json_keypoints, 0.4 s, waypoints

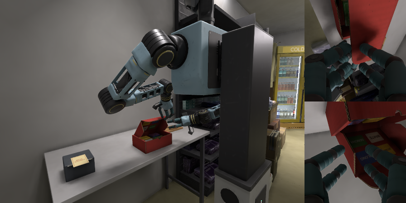R 368 -109 136, 82 49 -30, -45 87 21, 31, tips 18 -23 131, 19 23 131, -19 23 131, -19 -23 131. L 350 -48 206, 38 -35 -86, 92 -1 40, 12, tips 18 14 131, 19 -14 131, -19 -14 131, -19 14 131. Base. Camera -292 536 398, 80 -59 -11, -60 -80 -3
{"right": {"points": [269.8, -168.5, 172.4, 379.2, -131.4, 131.0, 356.4, -87.3, 141.5], "thumb": [18.5, -23.5, 131.2], "index": [18.6, 23.5, 131.4], "middle": [-18.6, 23.3, 131.4], "ring": [-18.6, -23.0, 131.2]}, "left": {"points": [305.2, -7.0, 309.4, 365.0, -48.5, 212.7, 335.7, -48.3, 199.8], "thumb": [18.4, 14.3, 131.3], "index": [18.6, -13.9, 130.8], "middle": [-18.6, -14.4, 131.3], "ring": [-18.6, 14.1, 130.8]}, "base": [0.0, 0.0, 0.000]}

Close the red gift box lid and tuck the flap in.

{"right": {"points": [351.2, -255.4, 191.8, 424.8, -186.3, 122.2, 398.0, -151.2, 147.2], "thumb": [18.5, -24.0, 131.3], "index": [18.6, 24.3, 131.4], "middle": [-18.6, 23.5, 131.5], "ring": [-18.6, -23.6, 131.1]}, "left": {"points": [307.1, -7.5, 308.3, 366.6, -49.0, 211.4, 336.9, -48.8, 198.5], "thumb": [18.8, 14.8, 130.9], "index": [18.6, -14.1, 130.9], "middle": [-18.6, -14.3, 131.4], "ring": [-18.6, 14.9, 130.5]}, "base": [-0.6, 0.2, 0.000]}
